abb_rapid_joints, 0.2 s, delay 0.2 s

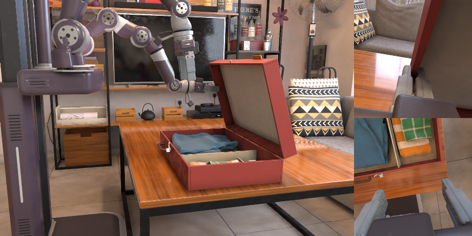R joints 5 12 20 106 1 35 -6, 445 -219 376, 12 0 -99, 0 -100 0, 85. L joints 2 47 56 49 -2 -57 1, 706 204 294, 100 0 -10, 0 -100 0, 8. Torso joints 633. Base. Camera 177 -1238 423, 22 96 -18, 98 -22 0
T_ROB_R: MoveAbsJ [4.9,12.1,19.9,105.7,0.9,35.1,-5.9], vmax, fine, tool0;
T_ROB_R: g_MoveTo 84.7;
T_ROB_L: MoveAbsJ [1.8,47.5,55.7,49.0,-1.8,-56.8,0.8], vmax, fine, tool0;
T_ROB_L: g_MoveTo 7.9;
Set_torso [632.8];
Set_base [0.0,0.0,0.0];

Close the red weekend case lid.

T_ROB_R: MoveAbsJ [5.0,11.9,20.0,105.9,1.0,34.9,-6.0], vmax, fine, tool0;
T_ROB_L: MoveAbsJ [1.9,46.3,58.7,50.5,-2.4,-62.2,0.9], vmax, fine, tool0;
T_ROB_L: g_MoveTo 0.0;
Set_base [-0.1,0.0,0.0];
